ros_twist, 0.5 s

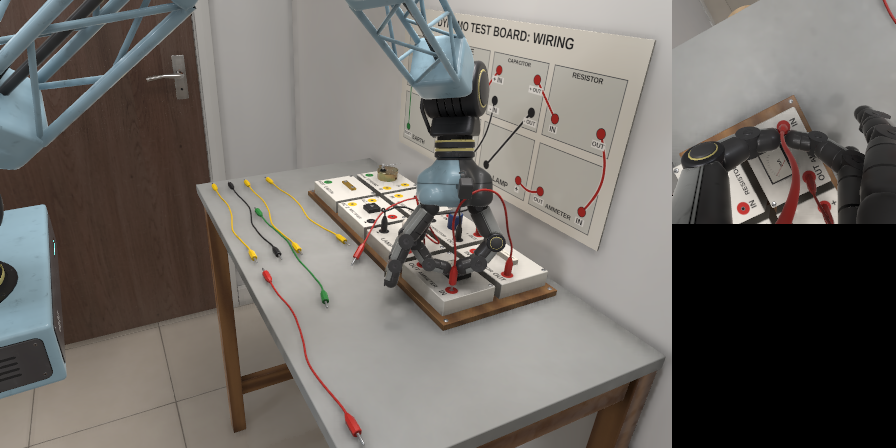R 719 -138 73, -14 -30 -94, -84 55 -5, 4, tips 0 -16 158, 30 95 176, 0 11 160, -30 95 176. Camera 241 -652 503, 42 79 -46, 89 -46 0

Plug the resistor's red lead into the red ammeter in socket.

twist: {linear: {x: -0.001, y: 0.001, z: -0.012}, angular: {x: 0.09, y: 0.11, z: 0.00}}
gripper: {position: 0.000}
thumb: {thumb_x: 0.000, thumb_y: 0.014, thumb_z: -0.010}
index: {index_x: 0.000, index_y: 0.000, index_z: 0.000}
middle: {middle_x: 0.000, middle_y: -0.022, middle_z: -0.018}
ring: {ring_x: 0.000, ring_y: 0.000, ring_z: 0.000}
